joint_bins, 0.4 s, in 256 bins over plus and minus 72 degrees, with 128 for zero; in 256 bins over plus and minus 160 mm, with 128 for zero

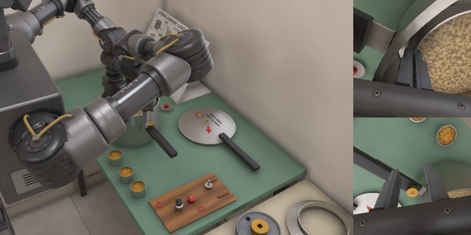R joints 108 -4 -104 110 -70 12 154, 400 21 197, 0 0 -100, -76 65 0, 35. L joints 100 41 -125 118 -61 -6 -1, 441 300 79, 0 0 -100, 28 -96 0, 2. Torso joints 747. Base. Camera -13 -851 988, 42 66 -62, 85 -52 3

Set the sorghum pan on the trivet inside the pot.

128 128 128 128 128 128 128 82 127 114 126 123 118 130 138 1 128 128 128 128
